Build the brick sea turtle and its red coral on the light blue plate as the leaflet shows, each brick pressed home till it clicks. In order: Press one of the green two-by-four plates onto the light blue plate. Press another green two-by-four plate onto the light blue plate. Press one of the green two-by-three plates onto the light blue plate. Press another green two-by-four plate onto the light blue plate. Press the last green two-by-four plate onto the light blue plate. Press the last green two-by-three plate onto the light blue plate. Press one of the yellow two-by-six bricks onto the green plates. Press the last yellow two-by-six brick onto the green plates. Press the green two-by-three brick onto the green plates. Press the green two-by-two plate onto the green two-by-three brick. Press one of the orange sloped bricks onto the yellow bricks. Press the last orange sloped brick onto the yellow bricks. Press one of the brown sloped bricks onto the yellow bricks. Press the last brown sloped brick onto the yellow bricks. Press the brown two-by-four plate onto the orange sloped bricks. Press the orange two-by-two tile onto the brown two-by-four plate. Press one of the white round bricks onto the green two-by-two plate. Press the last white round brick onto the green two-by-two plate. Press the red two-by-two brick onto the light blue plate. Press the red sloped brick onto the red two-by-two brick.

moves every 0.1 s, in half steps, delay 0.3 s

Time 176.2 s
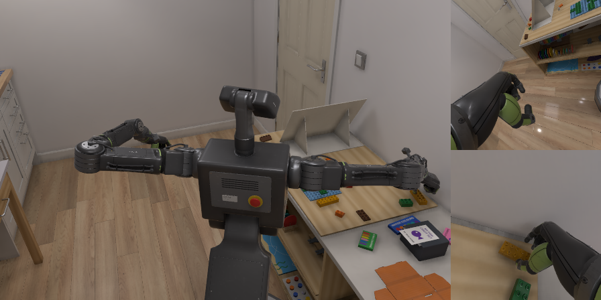C532 R701765575499598521600500503028t515517624i515577625m507543574r490541566l478539559e639690504 L420721599500600501439501421018t517476606i517430608m507456574r490460566l479461559e379661511

hold
R499496502
hold
R497496501
R497498501
hold
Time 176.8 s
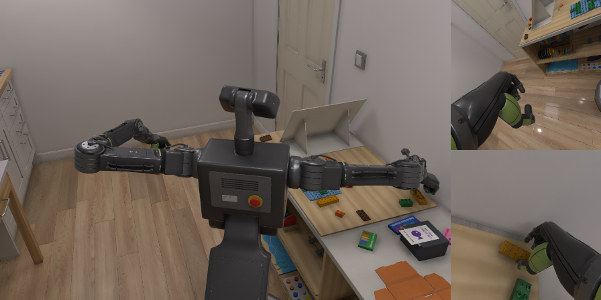C532 R701765575499598521600500503028t515517624i515577625m507543574r490541566l478539559e639690504 L420721599500600501439501421018t517476606i517430608m507456574r490460566l479461559e379661511

hold
R492512506500502500500
R487524508500504500500
R489526507
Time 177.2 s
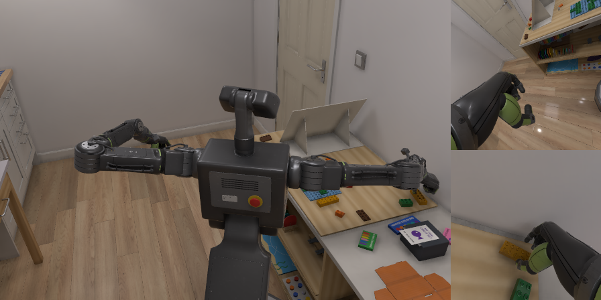C532 R701765575499598521600500503028t515517624i515577625m507543574r490541566l478539559e639690504 L420721599500600501439501421018t517476606i517430608m507456574r490460566l479461559e379661511

R497520503
R499510502
hold
R498498499
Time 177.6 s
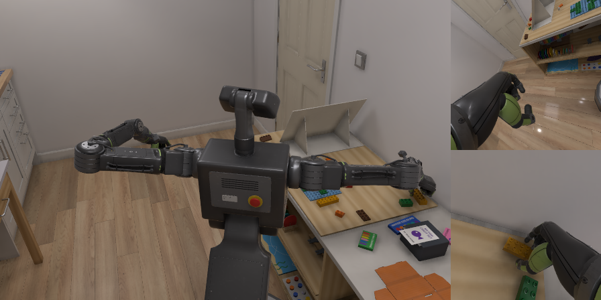C532 R699770577500598521600500501028t515517624i515577625m507543574r490541566l478539559e638692507 L420721599500600501439501421018t517476606i517430608m507456574r490460566l479461559e379661511

hold
Rt500505500i500496500
hold
Rt500505500i500496500
Rt500504500i500496500
Rt500504500i500496500
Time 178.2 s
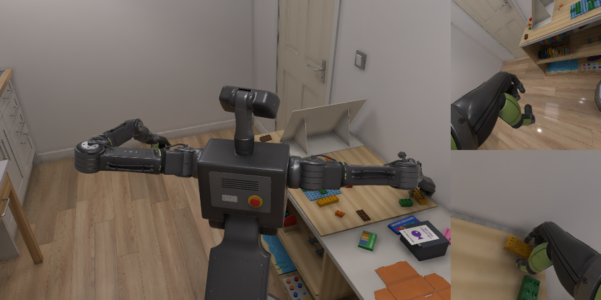C532 R699771577500598521600500501025t515519624i515575625m507543574r490541566l478539559e638692507 L420721599500600501439501421018t517476606i517430608m507456574r490460566l479461559e379661511

Rt500504500i500496500
Rt500504500i500496500
Rt500501500i500496500
Rt500506499i501494499m500500499r500500499
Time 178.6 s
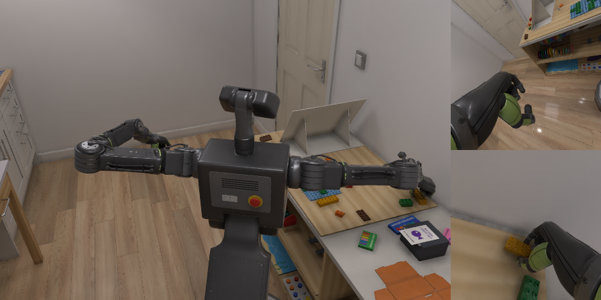C532 R699771577500598521600500501018t515524624i515570625m507543574r490541566l478539559e638692507 L420721599500600501439501421018t517476606i517430608m507456574r490460566l479461559e379661511

Rt501513497i502488497m500500497r500500497l501500498
Rt501519495i502483495
Rm500500497r500500497l501501497
Rt501519495i502482495m500500497r500500497
Rm500500497r500500497l500500498
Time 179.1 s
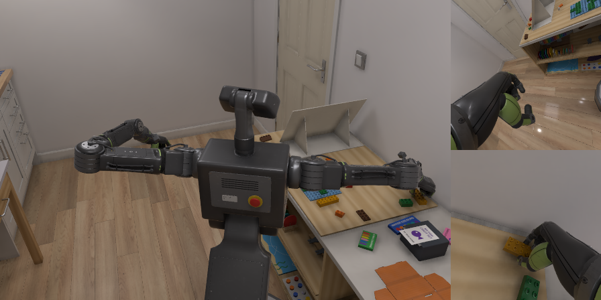C532 R699771577500598521600500501015t515526624i516568625m507543572r490541564l479539558e638692507 L420721599500600501439501421018t517476606i517430608m507456574r490460566l479461559e379661511

Rm500500497r500500497l500500498
R497492501
R490460505m500500497r500500497l500501498
R475430510500498500500
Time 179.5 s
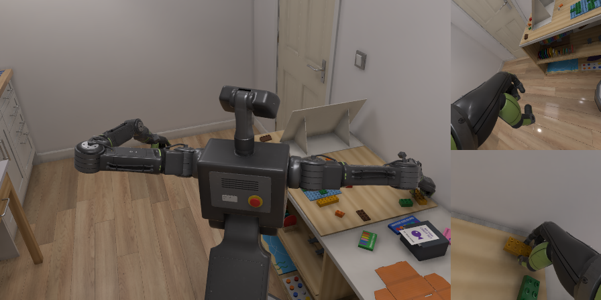C532 R699771577500598521600500501014t515527624i515568625m507543569r490540561l479540555e638692507 L420721599500600501439501421018t517476606i517430608m507456574r490460566l479461559e379661511

R438432521500496500500t502519494m500500497r500501497l500501498
R402456534500494500500
R384478542500492500500
R379492545499492502500t502518495m500501498r499501499l500501499
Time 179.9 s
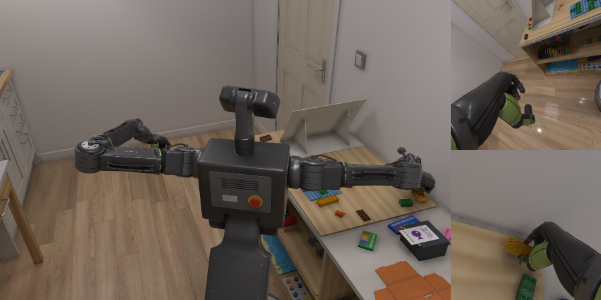C532 R696761578500598521600500502014t515527624i515568625m507543566r490540558l479541553e639688502 L420721599500600501439501421018t517476606i517430608m507456574r490460566l479461559e379661511

R379500545499490502500e500498519
R379502545499490502500
R379500545499490502500
R377502542499490502500
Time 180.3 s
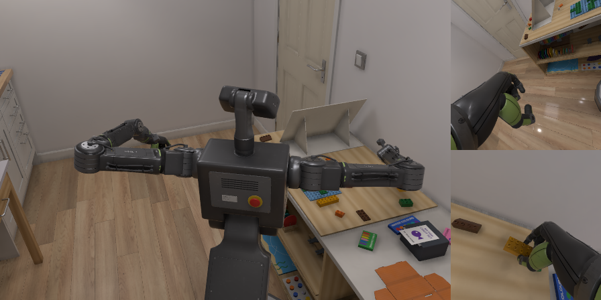C532 R671757586499598520600500507014t515527624i515568625m507544563r490542556l478542552e639688502 L419721599500600501439501421018t517476606i517430608m507456574r490460566l479461559e379661511

R379500543499490502500
R381500544497490501500e490508564
R379498543497490501500
R379498543499490502500
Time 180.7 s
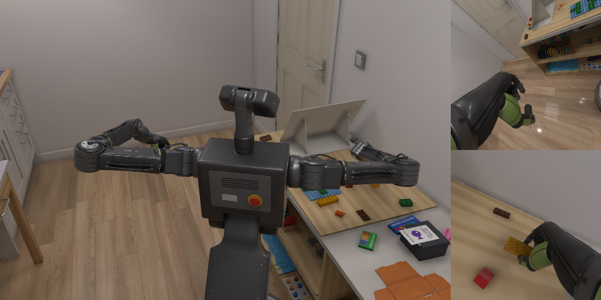C532 R645757596497598520599500515014t515527624i515568625m507544563r490542556l478542551e638690512 L419721599500600501438501421018t517476606i517430608m507456574r490460566l479461559e379660511

R380500541499490502500
R382502542499492502500
R392508537499494502500e459518581
R409516532499494502500e459518570
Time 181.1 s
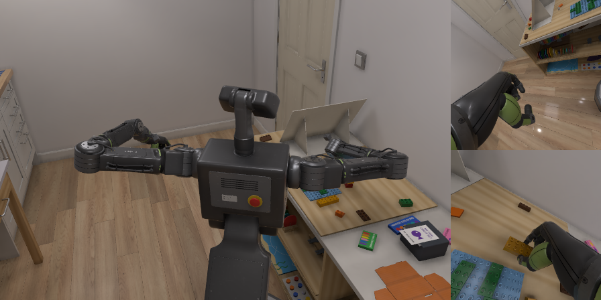C532 R619757605495598519598501522014t515527624i515568625m507544563r490542556l478542551e634693528 L419721599500600501438501421018t517476606i517430608m507456574r490460566l479461559e379661511

R440528521e469518546
R472534507500498500500
R494522500500498500500
hold
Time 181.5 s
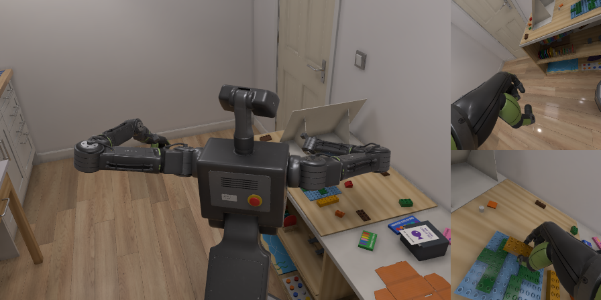C532 R597760613494598518596502527014t515527624i515568625m507544563r490542556l478542551e626698542 L419721599500600501439501421018t517476606i517430608m507456574r490460566l479461559e379660511

hold
hold
hold
hold
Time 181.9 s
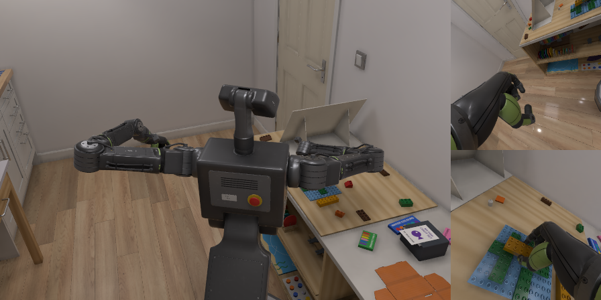C532 R596764613494598517596501527014t515527624i515568625m507544563r490542556l478542551e625699543 L419721599500600501438501421018t517476606i517430608m507456574r490460566l479461559e379660511

R503498499
hold
R503498499
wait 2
R503506497503500499500
R503512497503500497500
R503512497
R501508498
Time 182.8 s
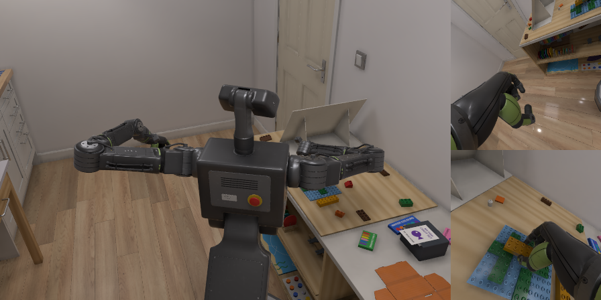C532 R596764613494598518596501527014t515527624i515568625m507544563r490542556l478542551e625699543 L419721599500600501439501421018t517476606i517430608m507456574r490460566l479461559e379660511

hold
hold
hold
hold
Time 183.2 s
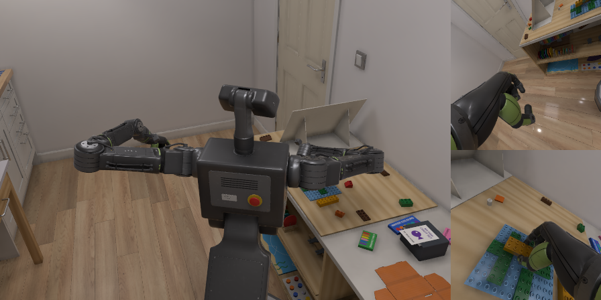C532 R596766613495598519596500527014t515527624i515568625m507544563r490542556l478542551e625700543 L419721599500600501439501421018t517476606i517430608m507456574r490460566l479461559e379660511

hold
R503500499
R503502499
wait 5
R503504499t503528490i504472489m500500501r500501500
R503510499t504536484i506464483
R501516498t504537484i507463483
R501520498t505538483m500501500
R503524499
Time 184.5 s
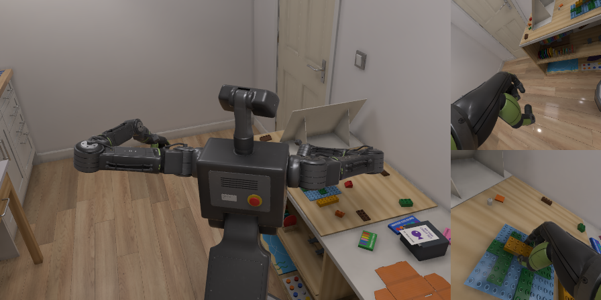C532 R596767613495598519596500527014t515527624i515567625m507544563r490542556l478542551e625701543 L419721599500600501439501421018t517476606i517430608m507456574r490460566l479461559e379660511

R503530499
R503530499
R503532499
R503536499
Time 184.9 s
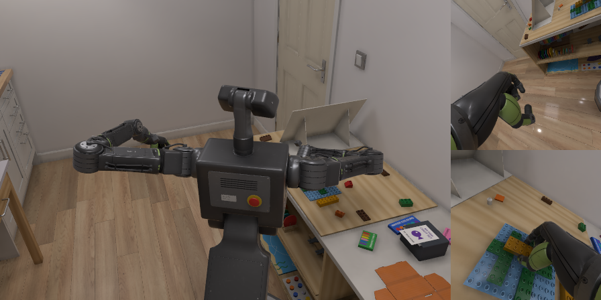C532 R596768613495598520596499527014t516528624i515567625m507545563r490543556l478542551e625702543 L419721599500600502439501421018t517476606i517430608m507456574r490460566l479461559e379660511

R503538499
hold
hold
hold
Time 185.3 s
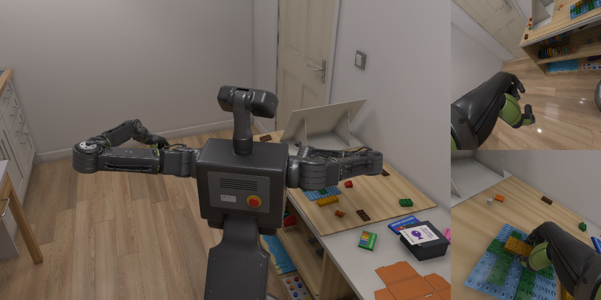C532 R596768613495598521596499527014t516528624i516567625m507545563r490543556l478542551e625702543 L419721598500600502439501421018t517476606i517430608m507456574r490460566l479461559e379660511

hold
R501516498t502521494i503480494
R501500498t500501500i500499500
R501498498t500498500i500502500
R501494498t500496500i500504500
R500476494t500489499i500511500m500499503r500499502l500499501
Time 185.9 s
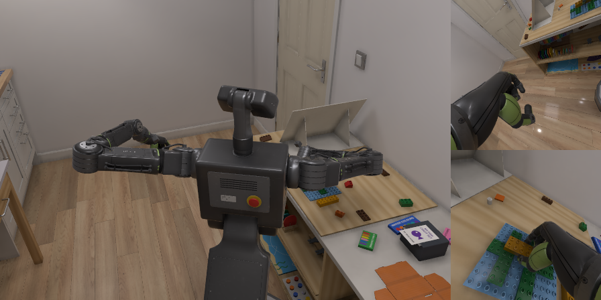C532 R596768613495598520596499527015t516527624i516567625m507545563r490543556l478542551e625702543 L419721599500600501439501421018t517476606i517430608m507456574r490460566l479461559e379660511

R500458487498500499500t500475499i500525500m500498506r500499504l501497503
R503462472496500499500t500469499i500529500m500498508l500499503
R507476456494500498500i500523499m499499507r500499506l501499505
R508490448494498498500t499485499i500514498r500499505l500499504e521486471
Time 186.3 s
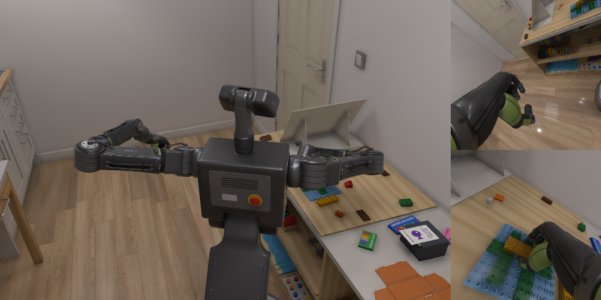C532 R596765612495598519596500527026t516519624i516575625m507545565r490542557l478542552e626700542 L419721599500600501438501421018t517476606i517430608m507456574r490460566l479461559e379660511

R506496447492496499500m500501503r500499505l501499504
R506500445490498499500r500500502
R506500445491498497500m500500501r500500502
R506500445492498497500l500500501
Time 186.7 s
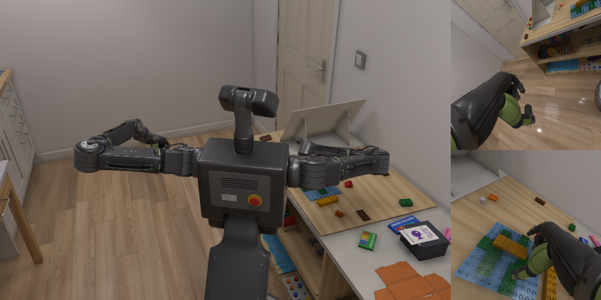C532 R597761603496599515596499528070t515489623i515605624m506543573r490541564l478539557e629697536 L419721599500600501438501421018t517476606i517430608m507456574r490460566l479461559e379660511

R506500447492496499500
R506500445490498499500
R506500445491498497500
R506502447492498497500e511490474
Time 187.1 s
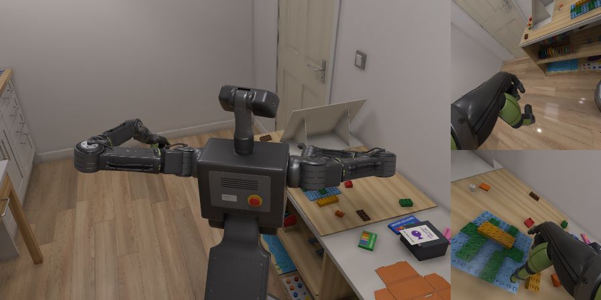C532 R599761591498600509595500530072t515488623i515606624m506543574r490540566l479539559e632697530 L419721599500600501439501421018t517476606i517430608m507456574r490460566l479461559e379660511

R507508449492498497500
R504516463
R503524480496498499500
R503516492
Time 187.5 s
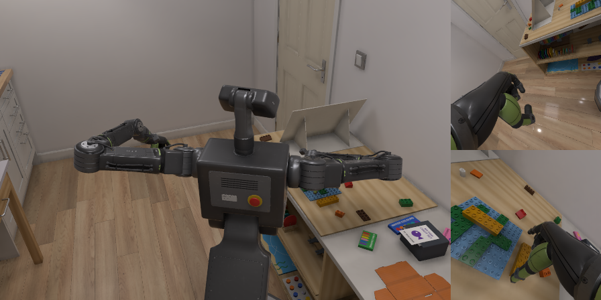C532 R600761579499600503595500532072t515488623i515606624m506543574r490540566l478539560e635695524 L419721599500600501438501421018t517476606i517430608m507456574r490460566l479461559e379661511

hold
R500500500
hold
hold
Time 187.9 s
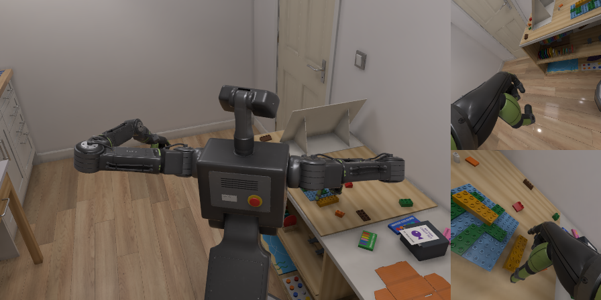C532 R600765575500600500594500533072t515488623i515606624m506543574r490540566l478539560e635697523 L419721599500600501439501421018t517476606i517430608m507456574r490460566l479461559e379661511

hold
R499514502
R497526503499502502500
R497526501
R499520502
R502512501
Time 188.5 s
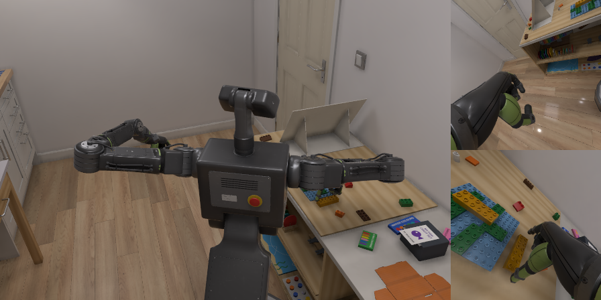C532 R600767575500600500595500533072t515488623i515606624m506543574r490540566l478539560e634698523 L419721599500600501439501421018t517476606i517430608m507456574r490460566l479461559e379661511

hold
hold
hold
Rt500504501i500495501
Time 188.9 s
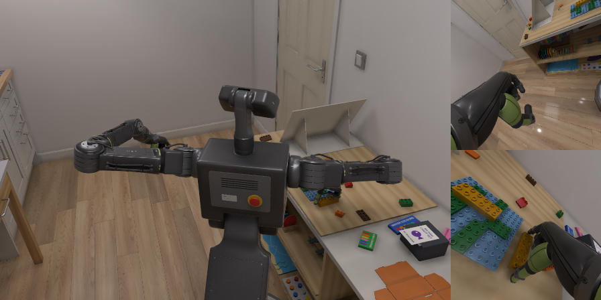C532 R600770575500600500595500532072t515488623i515606624m506543574r490540566l478539560e634699524 L419721599500600501439501421018t517476606i517430608m507456574r490460566l479461559e379661511

hold
Rt500504501i500495501
Rt500507501i500492501
R500498500t500508502i500491502r500500499
Rt500515503i500484503m500500497r500500497l501500497
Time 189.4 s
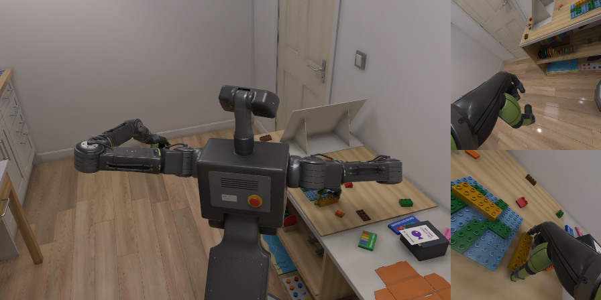C532 R600770575500600500595500532067t515491624i515601625m506543574r490540566l478539560e634699524 L419721599500600501439501421018t517476606i517430608m507456574r490460566l479461559e379661511

Rt500522503i500478503
Rm500500497r500500497
Rt501522503m500500497r500500497l501500497
Rt501521503m500500497
Rm500500497r500500497
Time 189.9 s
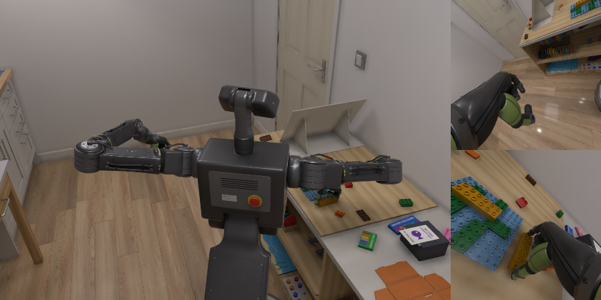C532 R599770575500600500595500532063t515493624i515599625m506543571r490540563l479539557e634699524 L419721599500600501439501421018t517476606i517430608m507456574r490460566l479461559e379661511

Rm500500497r500500497l500500498
hold
R501478503500498500500m500500497r500501497l500501498
R499440508500494500500
R494420523500476500500t500522503m500501497l500501499
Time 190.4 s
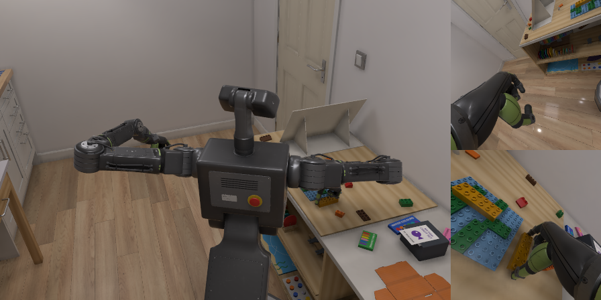C532 R599770575500600500595500532063t515493624i515599625m506543567r490540559l479539554e634699524 L419721599500600501439501421018t517476606i517430608m507456574r490460566l479461559e379661511

R485432543500446500500e510458489
R480456557500428500500r499501499l500501499e509464486
R481476561502422501500e506474483
R483490562502420501500
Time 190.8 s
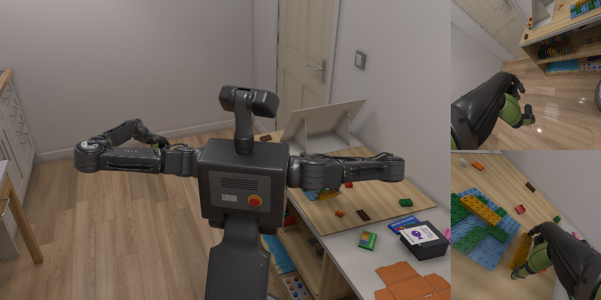C532 R598758579500600500590500544064t515493624i515599625m506544564r490541557l479540552e636693522 L419721599500600501439501421018t517476606i517430608m507456574r490460566l479461559e379660511

R482496559502418501500r500501499l500501499
R481498561502418501500
R481500561502420501500
R480504563502422501500
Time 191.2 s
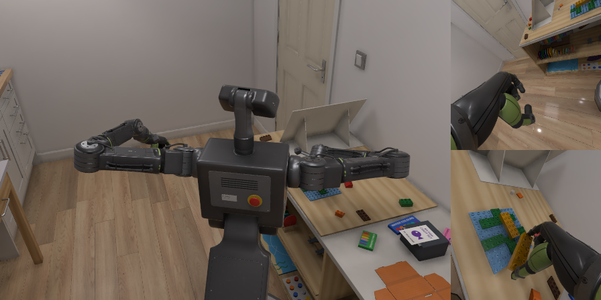C532 R594754592500600500551501586064t515493624i515599625m506544563r490542557l478541551e637689519 L419721599500600501438501421018t517476606i517430608m507456574r490460566l479461559e379660511

R481514561499428502500
R486522548499444502500e488496540
R491528531502466501500e493496527
R498526512502484501500
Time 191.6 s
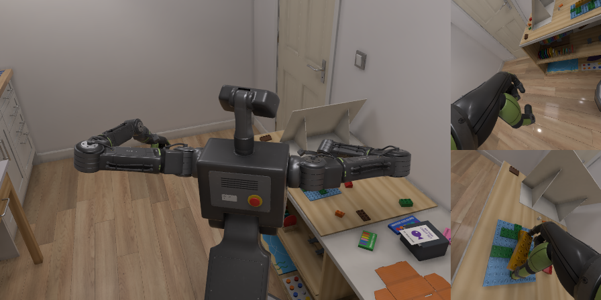C532 R590754605500600499495501600064t515493624i515599625m506544563r490542556l478542550e636687523 L419721599500600501439501421018t517476606i517430608m507456574r490460566l479461559e379660511

R499514502502494501500t499521502i501479502r500501500
hold
hold
hold
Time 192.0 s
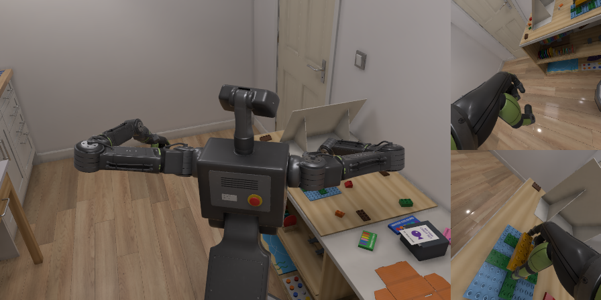C532 R588760611499600499472501596064t515493624i515599625m506544563r490542556l478542550e635687527 L419721599500600501438501421018t517476606i517430608m507456574r490460566l479461559e379660511

hold
hold
hold
hold
Rt501522503i501480502
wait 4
R500516500497500501500
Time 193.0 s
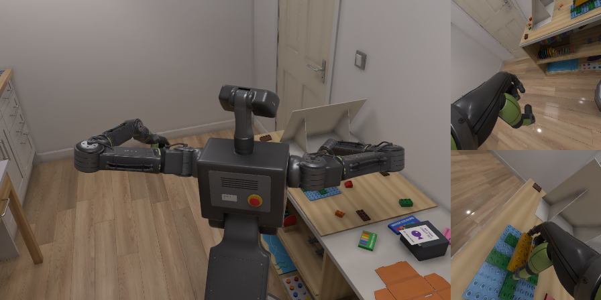C532 R588760610499600500472500596064t514493624i515598626m506544563r490543556l478542550e635688527 L419721599500600501439501421018t517476606i517430608m507456574r490460566l479461559e379660511

R501530498497502501500
R503528499497502501500
R504516501t502522503i500481502
R504512501
R503508499
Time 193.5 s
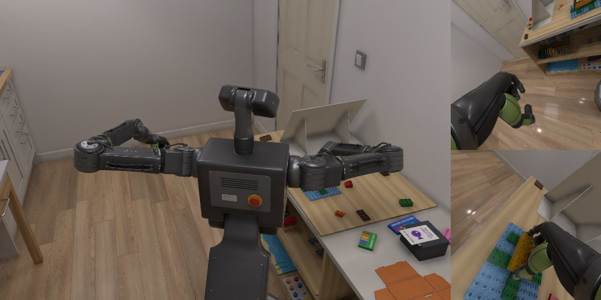C532 R588764610499600498473501596064t514493624i515598626m506544563r490543556l478542550e634689528 L419721599500600501439501421018t517476606i517430608m507456574r490460566l479461559e379660511

hold
hold
hold
hold
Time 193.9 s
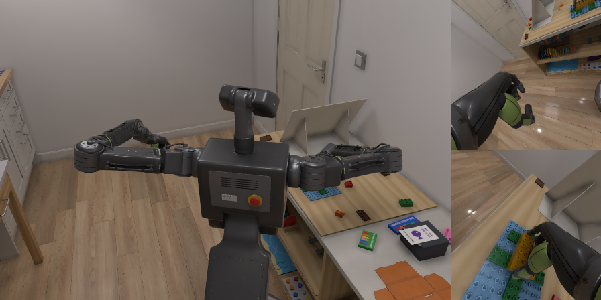C532 R588766610498600498473501596064t515493624i515599625m506544563r490543556l478542550e634690528 L419721599500600501439501421018t517476606i517430608m507456574r490460566l479461559e379660511

hold
R502502501
R504502501
R502502501500498500500
hold
R502502501
hold
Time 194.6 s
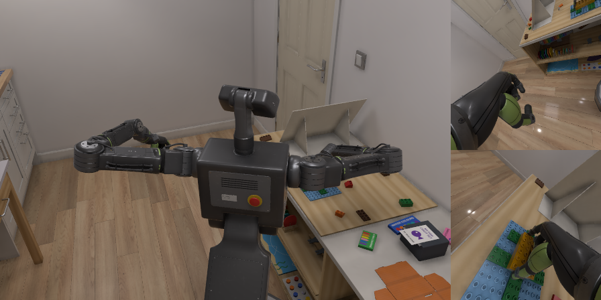C532 R588766611498600498473501596064t515493624i515598625m506544563r490543556l478542550e634690528 L419721599500600501439501421018t517476606i517430608m507456574r490460566l479461559e379660511

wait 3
R504500501
hold
hold
Rt499522503i501480502
hold
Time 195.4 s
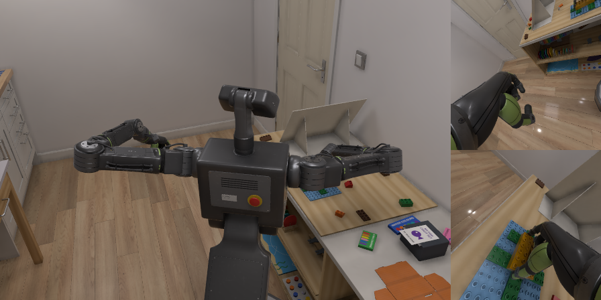C532 R589766611498600498472501596064t515493624i515598625m506544563r490543556l478542550e634690528 L419721599500600501439501421018t517476606i517430608m507456574r490460566l479461559e379660511

hold
hold
hold
hold
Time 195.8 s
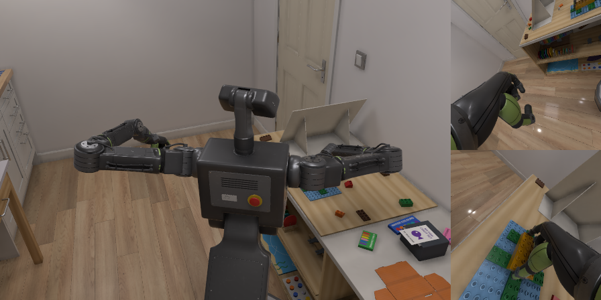C532 R589766611498600498472501596064t515493624i515598625m506544563r490543556l478542550e634690528 L419721599500600501439501421018t517476606i517430608m507456574r490460566l479461559e379660511

R502504501t500534502i501469501l500500501
R502508501t501545500i502458499
R500514500t501547499i502457498
R501518498
R503524499t502547499i503458498
R503528499
R503530499
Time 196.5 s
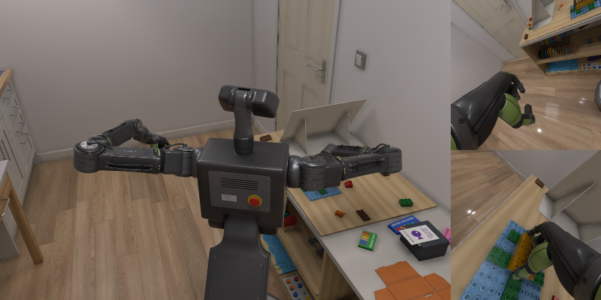C532 R589767611498600499472501596063t514493624i514597625m506544563r490543556l478542551e634691529 L419721599500600502438501421018t517476606i517430608m507456574r490460566l479461559e379660511

R503534499t503546499i503457497l501500500
R503536497
hold
R504538495
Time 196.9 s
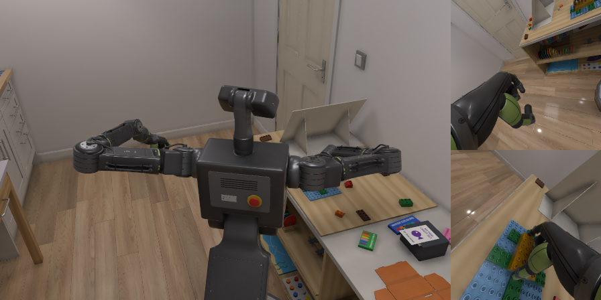C532 R589768611498600499473500596064t514491624i515596626m506544563r490543556l478542551e634691529 L419721598500600502438501421018t517476606i517430608m507456574r490460566l479461559e379660511

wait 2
R506518494t502536503i502469500
R506500494t500512502i500489501
R504500495t500498499i500500501
R503494497t500496499i500502500
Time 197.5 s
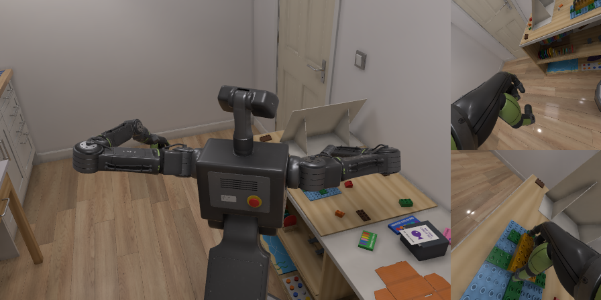C532 R588768611499600499473500596064t514490623i514595626m506544563r490543556l478542551e634691529 L419721599500600502439501421018t517476606i517430608m507456574r490460566l479461559e379660511

R501466498t500494499i500503500
R501434498t501496499i501507498m500499505r500498503l501498502
R500410500t501500500i501507498m500500506r500499503l500499503
R500406500m500500506r500498506l501498505
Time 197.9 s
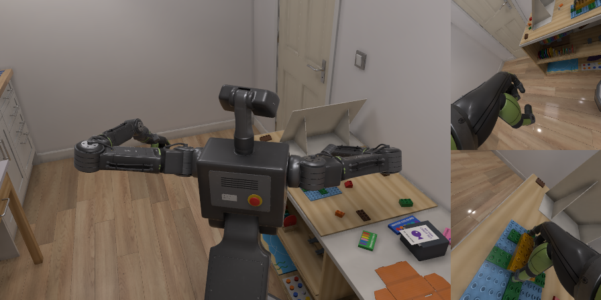C532 R589767611498600498472502596069t514488623i514598626m506544563r490543556l478542551e634690528 L419721599500600501439501421018t517476606i517430608m507456574r490460566l479461559e379660511

R500418500t500503501m500500506r500499503l500499503e505466491
R500438500m500499505r500500502l501498503
R500466500r500500502l500499503
Rm500500502
